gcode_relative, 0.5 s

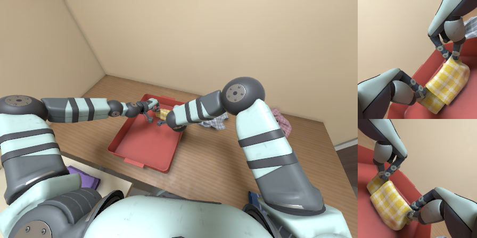R 539 63 84, 31 13 -94, 95 -5 30, 0, tips 13 29 106, 21 42 105, 7 42 105, -8 36 47. L 566 171 86, 24 -18 -95, -89 36 -29, 0, tips 10 -33 104, 18 -33 102, 5 -44 105, -9 -36 47. Base. Head 5 55. Camera 127 8 638, 57 5 -82, 9 -100 0

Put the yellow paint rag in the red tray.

T1 G91 G1 X-8.2 Y2.2 Z-8.6 A-0.5 B-0.8 C0.1 S0.0
T2 G91 G1 X-8.7 Y1.8 Z-9.8 A-0.4 B-1.1 C0.0 S0.0
